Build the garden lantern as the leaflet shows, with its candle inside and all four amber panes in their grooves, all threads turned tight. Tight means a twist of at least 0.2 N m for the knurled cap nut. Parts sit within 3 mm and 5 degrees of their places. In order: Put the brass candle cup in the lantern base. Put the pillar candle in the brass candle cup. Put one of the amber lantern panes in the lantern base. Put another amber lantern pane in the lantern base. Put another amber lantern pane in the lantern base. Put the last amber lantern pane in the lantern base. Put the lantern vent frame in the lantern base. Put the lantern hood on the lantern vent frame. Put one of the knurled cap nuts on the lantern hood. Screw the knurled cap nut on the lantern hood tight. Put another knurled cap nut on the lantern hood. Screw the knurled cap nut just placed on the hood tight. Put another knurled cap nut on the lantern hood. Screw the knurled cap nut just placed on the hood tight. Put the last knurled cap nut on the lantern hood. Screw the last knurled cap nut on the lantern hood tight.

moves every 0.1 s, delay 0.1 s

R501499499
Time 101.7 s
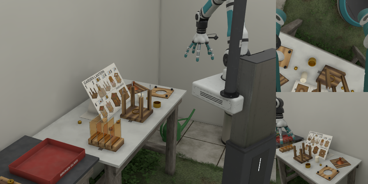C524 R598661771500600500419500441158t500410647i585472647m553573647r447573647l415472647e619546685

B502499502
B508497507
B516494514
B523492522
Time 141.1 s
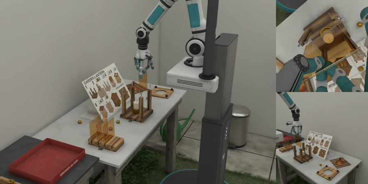C524 R505680749500600500410500545001t500493646i589471645m506508647r494508648l410471645e570543725

hold
hold
R502500501
hold
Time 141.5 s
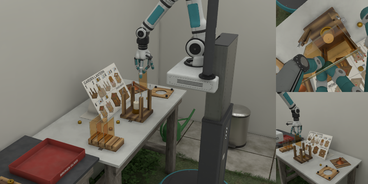C524 R505680749500600500410500545001t500493646i589471645m506508647r494508648l410471645e570543725

Rt499516490m488486489r510490492
hold
hold
R502499500
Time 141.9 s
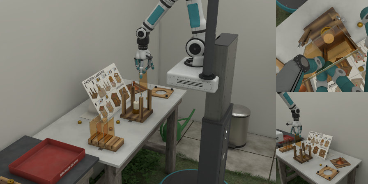C524 R505680749500600500410500545002t500493646i589471645m506508647r494508648l410471645e570543725

R504500499
R506500498
R506500498500501501500
R506501498
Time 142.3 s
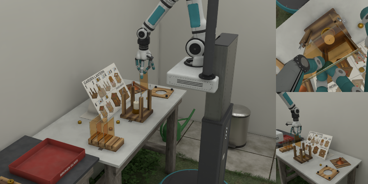C524 R507681749500600500411500545002t500493646i589471645m506508647r494508648l410471645e571543724

R506501499499501500500t499516489m488486488
R504502500t499516489
R502504500t499516489r509490492
R501505500t499515490
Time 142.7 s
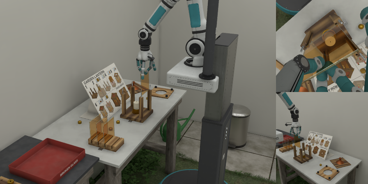C524 R508682748499600499411500546001t500494646i589471645m506508647r494508648l410471645e572543724

R501505501t499515490
R501504501t499515490
R501502501t499515489
Rt499515489
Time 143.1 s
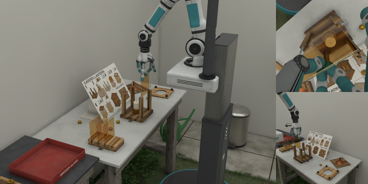C524 R508684748500600499411500546002t500493646i589471645m506508647r494508648l410471645e569543725

Rt499515490
R502499500t499516490
Rt499516490m488486488
R502506500t499516490
R503515500t498516490
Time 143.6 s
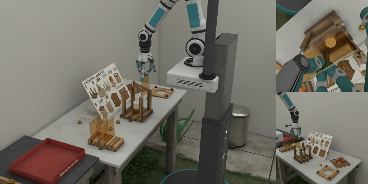C524 R508685748500600499411500546001t500493646i589471645m506508647r494508648l410471645e569543725

R503525499t498516490
R503534499t498516490
R503542500t498516489
R502547501t498516489
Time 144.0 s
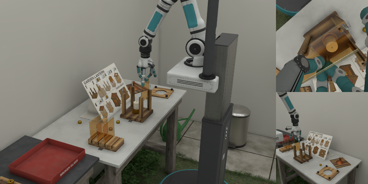C524 R509695747500600499411500546002t500493646i589471645m506508647r494508648l410471645e559546729

R501544501t498516489
R501537500t498516489
R501527500t498516489r509491493
R501518501t498516489
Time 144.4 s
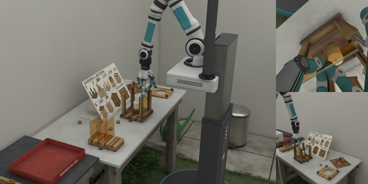C524 R509714747500600499411501546001t500493646i589471645m506508647r494508648l410471645e540555736

R501511501t498516489
R501506501t498516489
Rt498516489m487486488
Rt498516489
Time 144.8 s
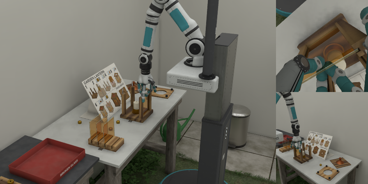C524 R509721747500600499411500546001t500493646i589471645m506508647r494508648l410471645e534560739

Rt498516489
Rt498516489
R500500501t498515490m489487489r508492494
Rt499507496m495494495r504496497
Rt500499500m500501500r500501500
R501500500500501500500
Rm500501500r499501500
Rt500500499
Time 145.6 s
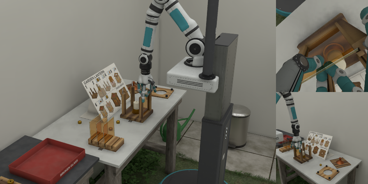C524 R509721748500600499411500546005t500491647i589471645m507509647r493509648l410471645e534560739

R501500501t500499499m501501499r499501499
Rt500494499i504499498m503504499r498504499l496499498
Rt500491500i513496493m503505500r497505499l487496492
Ri516495491l484495490
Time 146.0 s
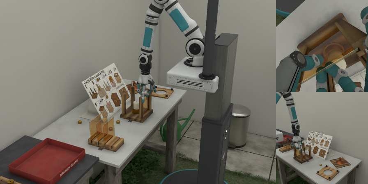C524 R509721748500600499412500547010t500488646i590471645m508511646r492511647l409470644e534560739

Rt500497501i515495490r499502500l485495490
R502495500i511496492l489497492
R502483500i508497493l492498493
R501469500i506498495
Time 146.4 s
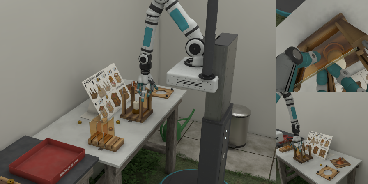C524 R509719748500600499412500547018t500483647i608465634m510514647r490514647l392465633e535559738

R502458500l496499497
R500454496i502499498
R492458486500500500500i501500499
R484469473
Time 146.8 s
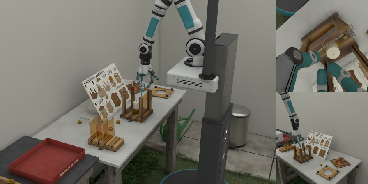C524 R509702746499600500412499547018t500483647i612463630m510514647r490514647l387464629e550549732

R477486463
R473500458i502499498
R471506456
R472506456
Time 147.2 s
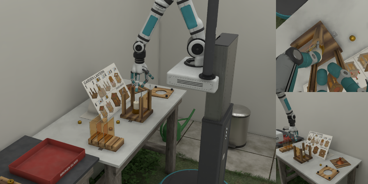C524 R498697730500600500411500546018t500483647i611464630m510514647r490514647l387464629e553547724

R473506455499499500500i501500499
R473506455
R472506456
R472505456
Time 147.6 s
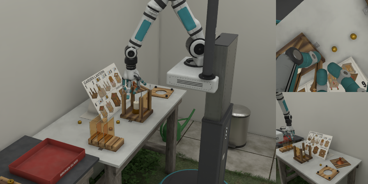C524 R486699710500600500411500546018t500483647i612464630m510514647r490514647l387464629e544551717

R473505456
R473505456i502499498
R473505456500499501500
R473505456
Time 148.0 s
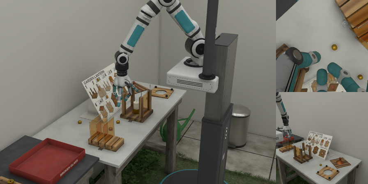C524 R473702691500600500411500546018t500483647i612464630m510514647r490514647l387464629e535557708

R473505456i501500499
R474506457
R475508459
R478511464
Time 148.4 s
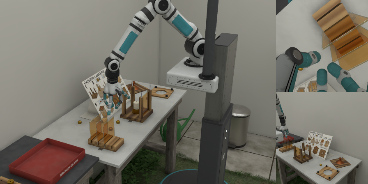C524 R461705672500600501411500545018t500483647i612464630m510514647r490514647l387464629e527566698

R486517476
R494519488i502499498
R499511497
hold
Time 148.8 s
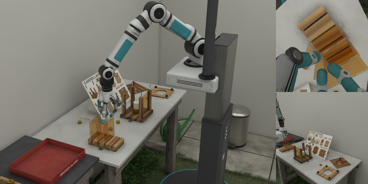C524 R456712663500600501411500545018t500483647i612464630m510514647r490514647l387464629e521575691

Ri501500499
hold
R501503500
R501514500
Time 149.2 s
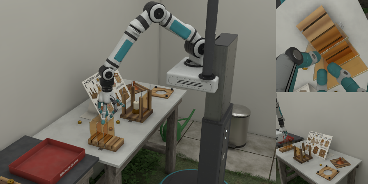C524 R455712663499600500411499545018t500483647i612464630m510514647r490514647l387464629e520575691

R502524500499499500500
R502525500i502499498
R501519501500500500500
R501509501
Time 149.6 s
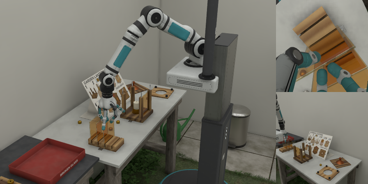C524 R455722663500600500410500544018t500483647i612464630m510514647r490514647l387464629e517581690

Ri500500499
hold
hold
Rt500503500m498497500r502498500
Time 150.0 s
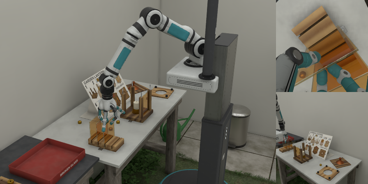C524 R455723663500600500410500544018t500483647i610464632m510514647r490514647l387464629e516582689

Rt500505500m497495500r503496500
Rt500505500r503495500
Rt500505500m496495500r503495500
Rt500505500m496495500r504495500
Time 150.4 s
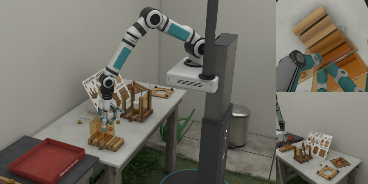C524 R455723663500600500410500544009t500488647i608465633m508510647r492510647l387464629e516582689

Rt500505500m496494500r504495500
Rm495494501r505494501
Rt500505497i504499496m495495496r505495496l501500501
Rt500511492i501500499m492490491r508491491l504501503
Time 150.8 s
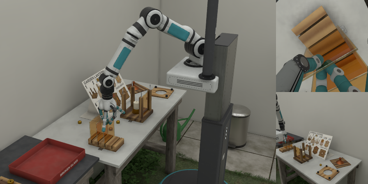C524 R455723663500600500410500544004t500491648i608465633m506508651r493508650l387464629e516582689

Rt500517488i498501502m489486486r511487486l506502505
Rt500516489i496501504l506502505
Ri495501504r511487489l506502505
Ri495501503l506502505
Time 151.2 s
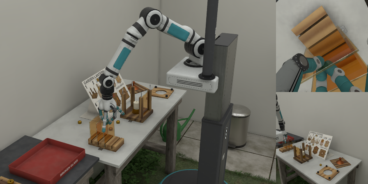C524 R455724663500600500410500544001t500492646i605466636m506507648r494507647l393465634e516582689

Rt500515491i495501503l506502505
Rl506502504
Ri494502503l506502504
Ri494502504
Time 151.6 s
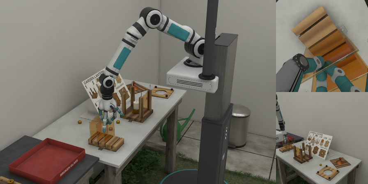C524 R455724663500600500410500544001t500493646i599467640m506507648r494507647l400468640e516582689

Ri494502504l505501503
Rt500515490i494502503l504501502
Ri498501501
Ri499501500r511487490l503501501
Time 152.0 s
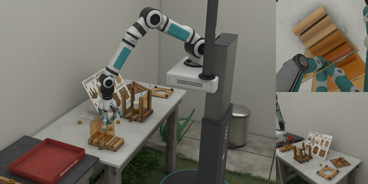C524 R455724663500600500410500544001t500493646i592470644m506507648r494507647l406469643e516582689

Ri498501500l503501501
R502497500i498501501l503501502
R502488500i498501501l503501502
R501475500
R502461502500501500500
R504451505500502500500
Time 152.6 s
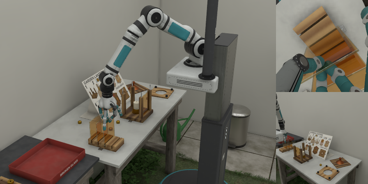C524 R455719662500600500410500544001t500493646i590471645m506507648r494507647l410471645e518579690

R504445508500504500500
R505444510500505500500
R508449518500509499500
R513456528500515499500
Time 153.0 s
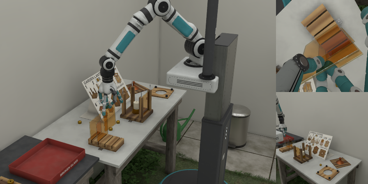C524 R457697665499600500413499549001t500493646i589471645m506507648r494507647l410471645e528566696

R517466539500521500500
R521475546500525500500
R522481550500527499500
R522483550500528499500
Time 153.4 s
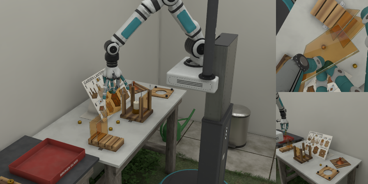C524 R463682681499600499431500572001t500493646i589471645m506507648r494507647l411471645e540555705

R522483550501528499500
R523483550501528499500t500515490m489487490l499500499
R523482550501528500500
R522482551501527500500
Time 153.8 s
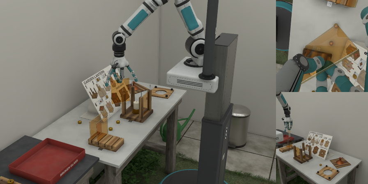C524 R472675702500600499466501594001t500493646i589471645m506507648r494507648l411471645e551548715

R522483551501527500500l501500500
R522483550500528499500
R522484550500528499500
R522486551501527500500
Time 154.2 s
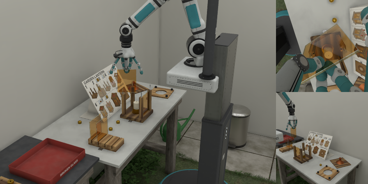C524 R482668724500600499507501600001t500493646i589471645m506507648r494508648l411471645e564544720

R519501544501524500500
R515521534501518499500
R509531521501511499500
R504530509
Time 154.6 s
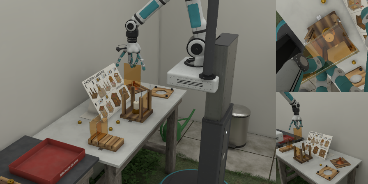C524 R489669742500600499541501591001t500493646i589471645m506508648r494508648l411471645e567543724

R501521501
R501512500
R502506500r512486489
R502504501
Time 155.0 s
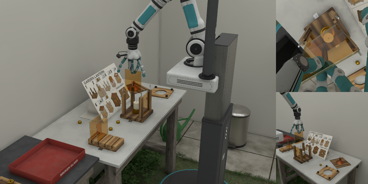C524 R490679745500600500545500589001t500493646i589471645m506508648r494508648l411471645e560545726

hold
hold
hold
R502499500
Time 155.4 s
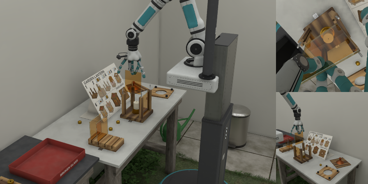C524 R490680745500600500545500589001t500493646i589471645m506508648r494508648l411471645e559545726

R501499499
R500500497
R500501496
R500501495
